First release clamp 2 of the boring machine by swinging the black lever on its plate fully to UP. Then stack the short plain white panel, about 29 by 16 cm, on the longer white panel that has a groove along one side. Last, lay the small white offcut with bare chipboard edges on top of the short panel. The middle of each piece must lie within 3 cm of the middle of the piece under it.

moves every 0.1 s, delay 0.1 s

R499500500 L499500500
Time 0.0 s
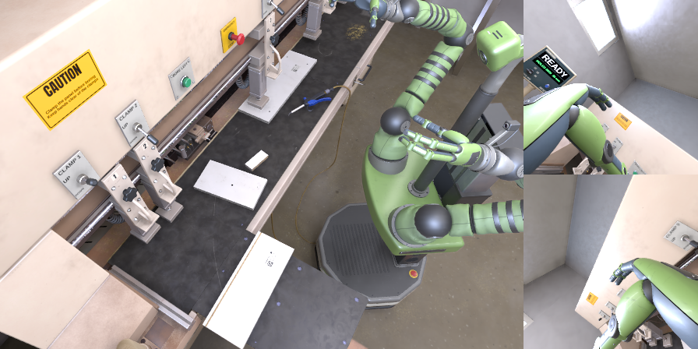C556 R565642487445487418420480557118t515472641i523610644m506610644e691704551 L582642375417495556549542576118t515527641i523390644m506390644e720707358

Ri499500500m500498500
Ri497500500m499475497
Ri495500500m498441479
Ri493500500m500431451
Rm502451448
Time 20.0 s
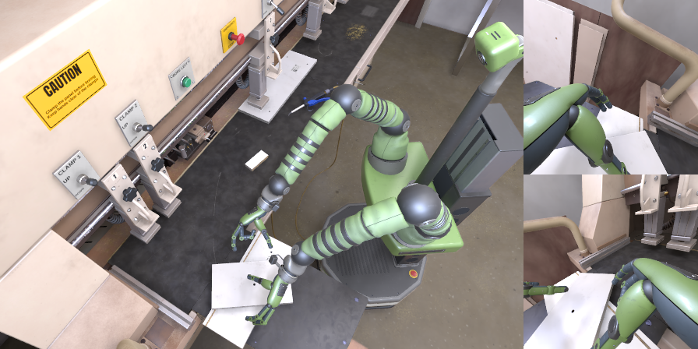C556 R487794366504574433400499492080t516475642i515607644m506534581e569705464 L486792321428569506497488599116t515525642i523394644m506393643e596687352

hold
R501498501
hold
R501498505500501500500t499509501i500495500 L502497499
R502499511500502500500t499511504i500490500 L502495494
R504500524500505500500t499514501i500489500 L503491486
R507500539499508500500t500511500i500489500 L504487476
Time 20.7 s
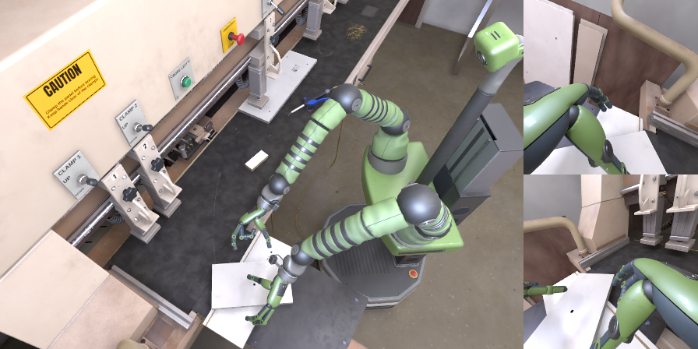C556 R487794368503574433400499494068t515483644i515599644m506534581e570703465 L487791320428569506497488599116t515525642i523394644m506393643e597687351

R508501554499511500500t500511499i500489500 L505483469
R509500565499514500500t500507500i500489500e526473511 L505482465
R510501570500515500500i500496500 L505481464
R510501572500515500500i500495500 L505481463
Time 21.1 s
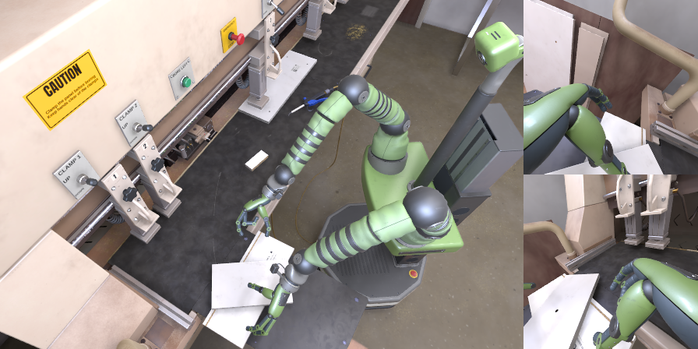C556 R489795386494574433400499507052t514493647i515586644m506534581e578694468 L488787309428569507497488599116t515525642i523394644m506393643e601686348

R510501572500515500500t500505498 L505481463
R510501573499515500500t500499499i500492499 L505482464
R511501572499516500500t500509503i501485498m500500497 L504484468
R511501572499516500500t500502500i500501500m500500501 L504486475
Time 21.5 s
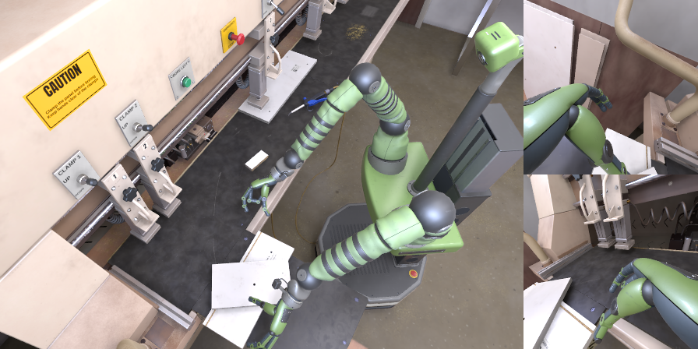C556 R492795410483573434403499524045t515497644i515580644m506534581e585687475 L489781297428569507497487599116t515525642i523394644m506393643e603686345

R511501571500516500500t500501500m500500501e516486515 L503490485
R510501571500515500500e514488517
R510502571500515500500e513489518
R510502572500515499500e511491520
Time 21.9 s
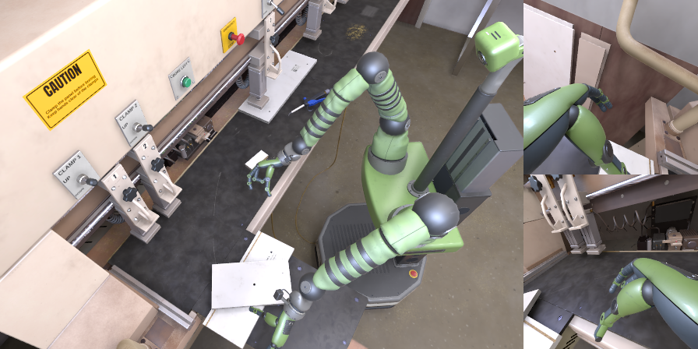C556 R494796434471573438409499542044t515499645i515582644m506534581e590683481 L490778291428569507497488599116t515525642i523394644m506393643e604686344

R510502571499515499500
R509502571499515500500
R505506569499515500500
R500511567500514500500
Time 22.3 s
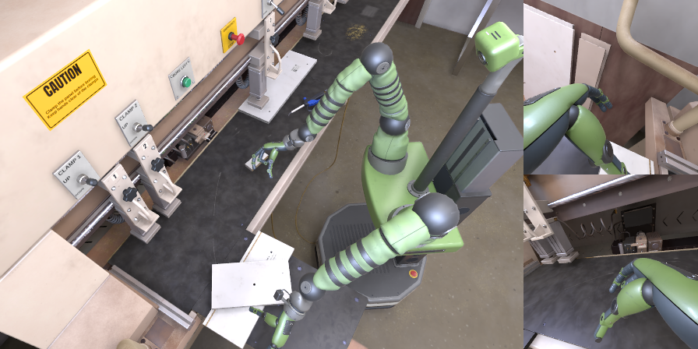C556 R497797458460572443418500557044t515499645i515583644m506534581e593680489 L490778291428569506497488599116t515525642i523394644m506393643e604686344

R494516558500511500500
R488520547500508500500
R486520532
R487516520500502500500e480512499
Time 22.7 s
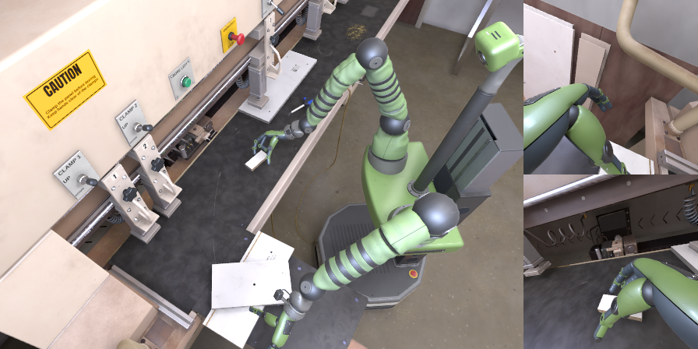C556 R494802477454572448426500567044t515499645i515583644m506534581e587683495 L490778291428569506497488599116t515525642i523394644m506393643e604686344

R492509510500501500500e487508496
R497504505e493505495
R499501501e497502498
Re498501499
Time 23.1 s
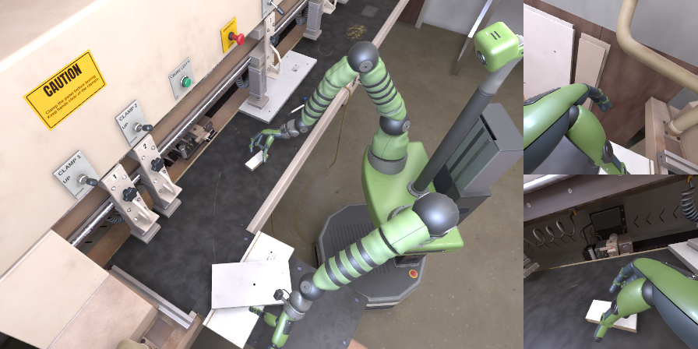C556 R491806481453572449426500568044t515499645i515583644m506534581e583685494 L490778291428569506497488599116t515525642i523394644m506393643e604686344

hold
R501499500
R501501500
R501507500
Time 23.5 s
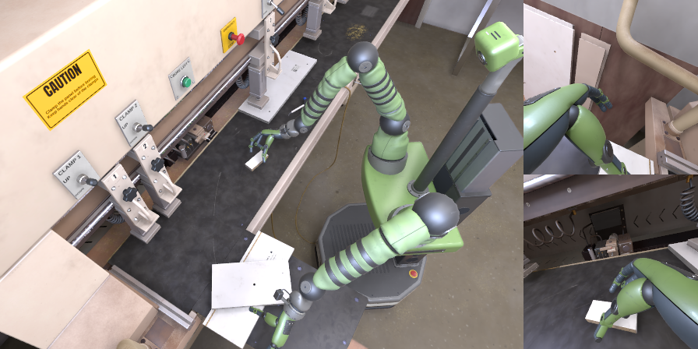C556 R491806481453572449426500568044t515499645i515583644m506534581e583685494 L490778291428569506497488599116t515525642i523394644m506393643e604686344

R501513500
R501519500
R502519501
R502517501
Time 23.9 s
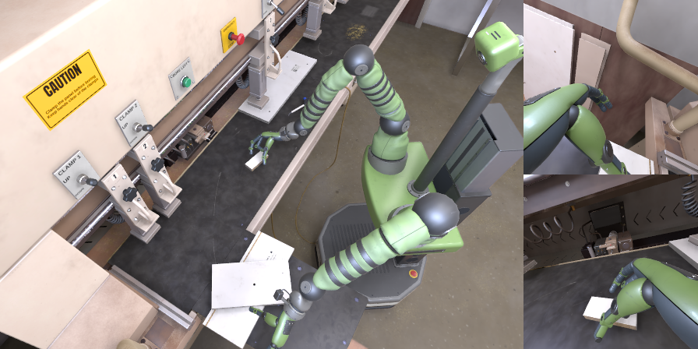C556 R491812481453572449426500568044t515499645i515583644m506534581e579689492 L490778291428569506497488599116t515525642i523394644m506393643e604686344

R502510501
R501505501
hold
hold
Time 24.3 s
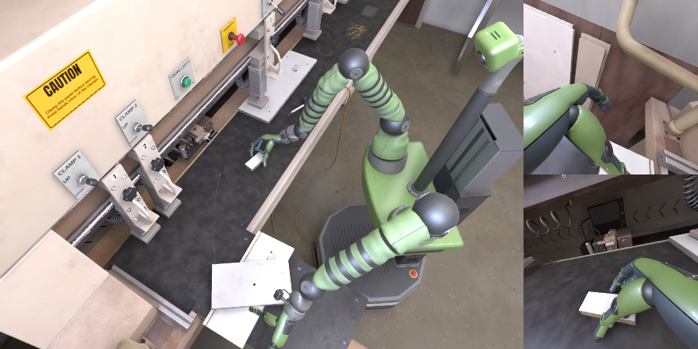C556 R491814481453572449426500568044t515499645i515583644m506534581e576690492 L490778291428569506497488599116t515525642i523394644m506393643e604686344

hold
Rt502519502
Rt503524503
Rt504530503
Rt504529500
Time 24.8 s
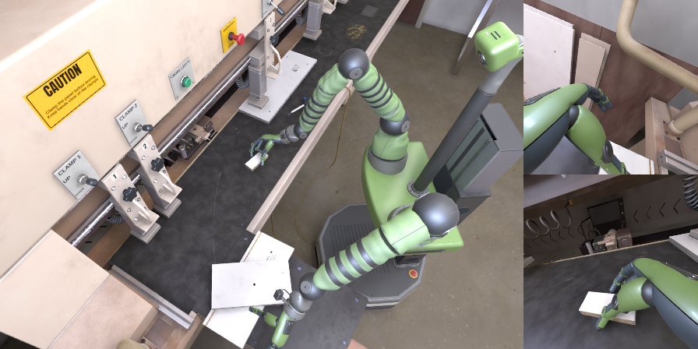C556 R491814481453572449426500568024t518520648i515583644m506534581e576690492 L490778291428569506497488599116t515525642i523394644m506393643e604686344

Rt503526499
Rt503526497
Rt502526496
Rt502525496
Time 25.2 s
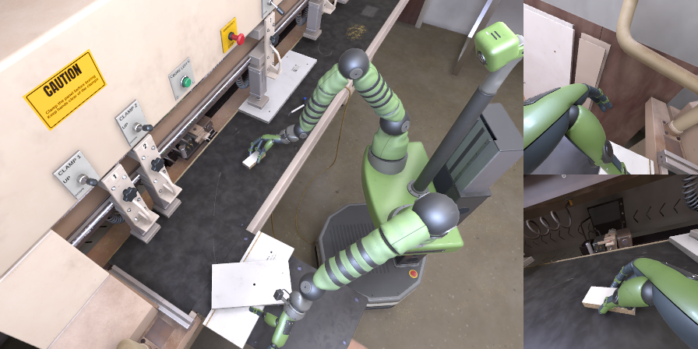C556 R491814481453572449426500568011t521538647i515594644m506534581e576690492 L490778291428569506497488599116t515525642i523394644m506393643e604686344

Rt502523495
Rt502521495
Rt501517495
hold
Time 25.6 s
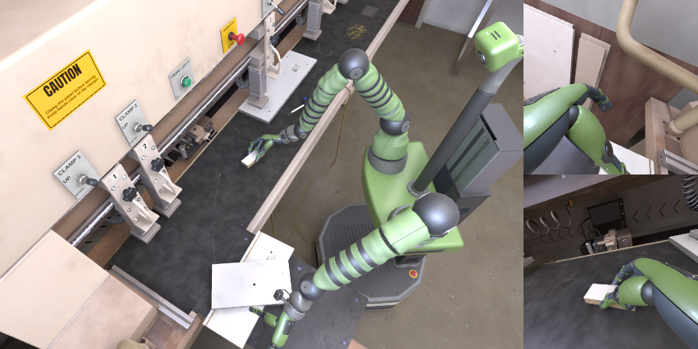C556 R491814481453572449426500568007t523544646i514599643m506534581e576690492 L490778291428569506497488599116t515525642i523394644m506393643e604686344

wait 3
R501500500
hold
hold
R501495500
R502489499
